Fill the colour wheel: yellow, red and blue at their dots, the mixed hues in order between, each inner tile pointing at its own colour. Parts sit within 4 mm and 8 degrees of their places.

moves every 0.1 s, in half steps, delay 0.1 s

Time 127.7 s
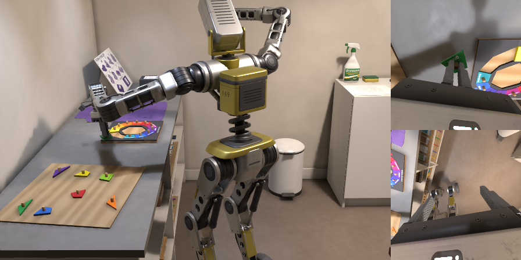C520 R528606817500600500583500556110e597555795 L389676735510599498523500597011e409625669

L540502588500450500500
L530504567500460500500
L520510548500472500500
L512518527502484500500
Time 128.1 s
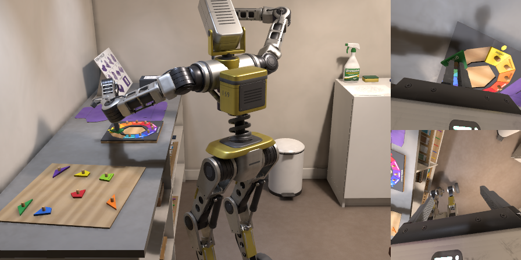C520 R528606817500600500583500556110e597555795 L397676754511599501489500599011e411630685

L505524512502492500500
L502526504500496500500
L500522500
L500512498
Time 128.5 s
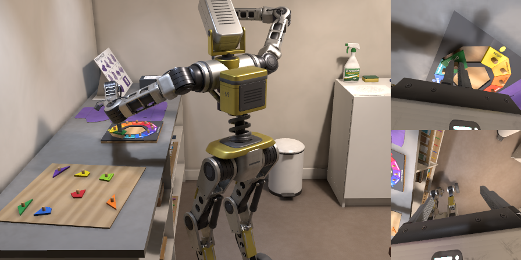C520 R528606817500600500583500556110e597555795 L399681759510599503478500597011e412633688

hold
L500500500
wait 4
L498502500
L498504502500502500500
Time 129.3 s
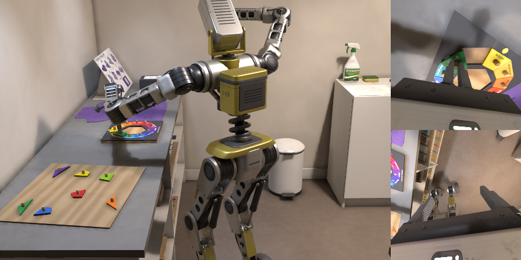C520 R528606817500600500583500556110e597556795 L400683759510599502478500597011e412633688

L498510502
L500514500
L500512500
L500508500
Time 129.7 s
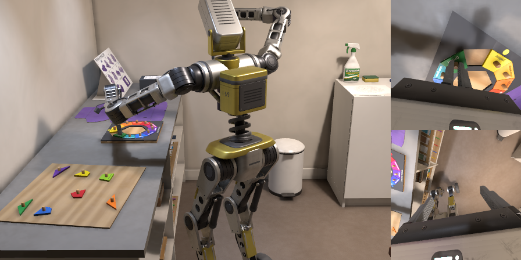C520 R528606817500600500583500556110e597556795 L399684759510599502478500598011e412634688

hold
hold
L500500500
hold
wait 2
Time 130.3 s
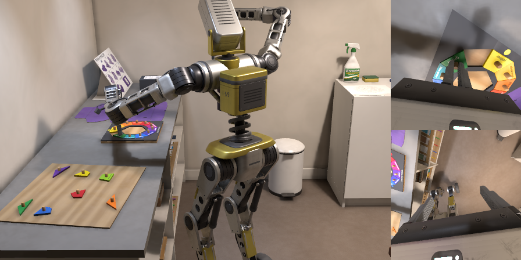C520 R528606817500600500583500556110e597556795 L399685759510599502479500598011e413634689

L500500500500500500517
hold
hold
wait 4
L500488500
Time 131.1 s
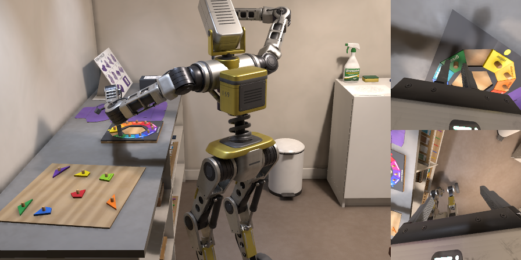C520 R528606817500600500583500556110e597556795 L399685759510599502479500598028e413634689

L498474498
L499466494
L499468486
L499476466500500502500
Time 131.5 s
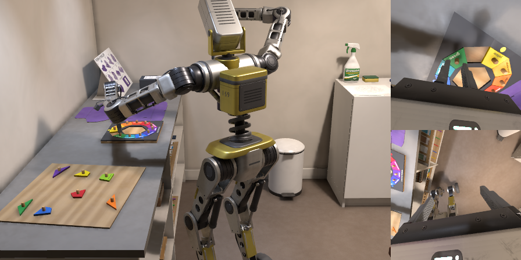C520 R528606817500600500583500556110e597555795 L399680758510599502479500598028e412632688

L499486442
L499494418500500502500
L499500400498500502500
L500500388498500502500
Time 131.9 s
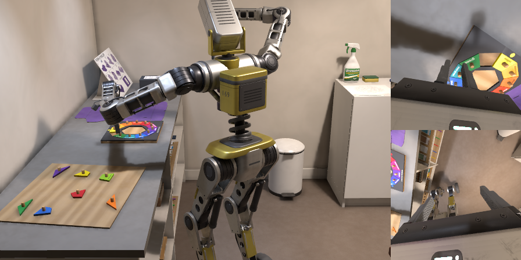C520 R528606817500600500583500556110e597556795 L399677743508600502479500598028e410629675

L501500382500502502500
L501500382500502504500
L503500382
L503500382498500502500
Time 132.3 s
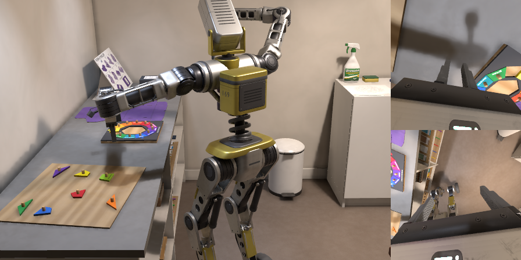C520 R528606817500600500583500556110e597556795 L399677717506600502479499598028e412614650

L503498380498500502500
L503498380500500502500e548366462
L501498382500500504500
L503500382
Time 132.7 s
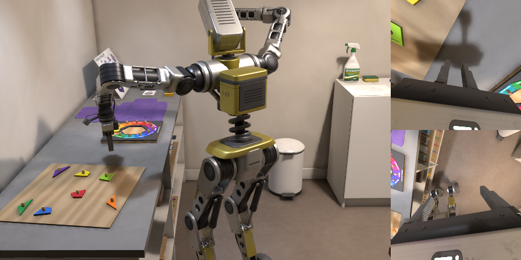C520 R528606817500600500583500556110e597555795 L400677691504600501480500598028e420583637

L505504382500500502500
L506508388500500504500
L506510394498500504500
L506514412
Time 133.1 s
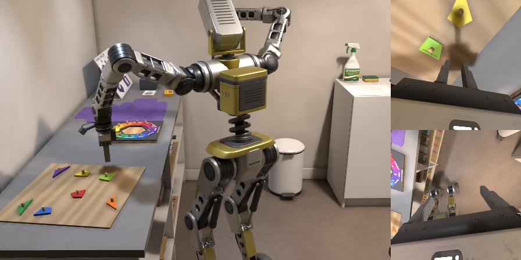C520 R528606817500600500583500556110e597555795 L401678668501600501480499598028e431568633

L504518432
L502518454498500502500
L502516474
L501510488
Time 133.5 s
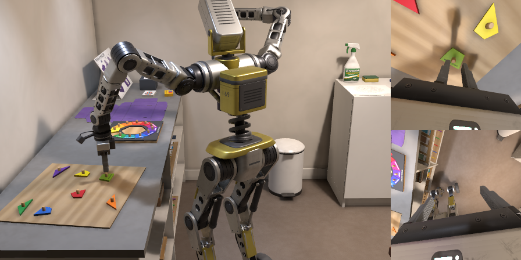C520 R528606817500600500583500556110e597555795 L402682652500600500480500598028e435566631

hold
hold
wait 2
L500510500
L500520500
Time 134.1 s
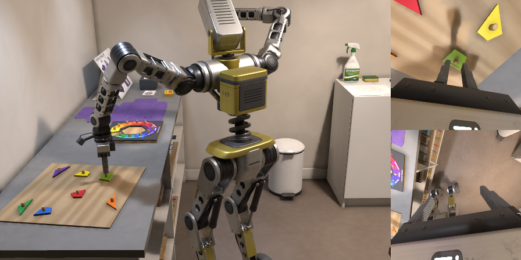C520 R528606817500600500583500556110e597555795 L402683651500600500480500598028e434566631

L498522500
L498520500
L500512500
L500506500500500500472
